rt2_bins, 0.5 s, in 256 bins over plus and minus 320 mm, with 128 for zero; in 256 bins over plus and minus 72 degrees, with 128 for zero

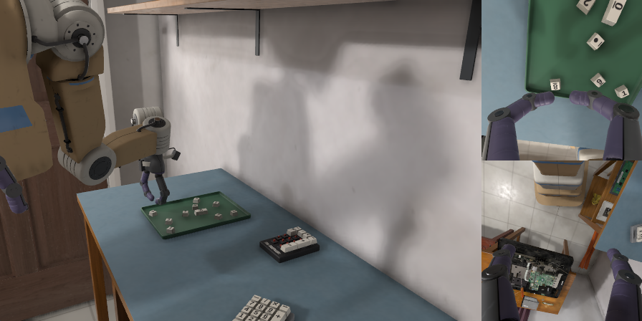R 282 26 336, 0 0 -100, 0 100 0, 126, tips 0 -74 146, 0 74 147. L -183 550 45, 1 1 -100, 100 -3 1, 18, tips 0 18 130, 0 -17 131. Base. Camera 740 -11 514, -68 66 -31, 69 72 0

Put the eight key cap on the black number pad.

0 128 128 128 128 128 128 0 128 128 128 128 128 128 125 127 126 128 128 132 218 128 128 128 128 128 128 128 128 128
